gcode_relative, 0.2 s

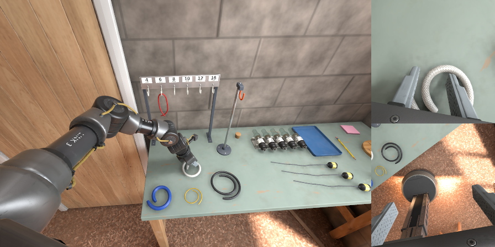R 487 -313 1501, 0 0 -100, 0 -100 0, 110. L 632 143 879, 31 -30 -90, -68 -73 1, 40. Base. Head 18 41. Camera 131 25 1593, 72 23 -66, 30 -95 0

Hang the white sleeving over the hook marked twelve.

T2 G91 G1 X0.3 Y0.1 Z-9.9
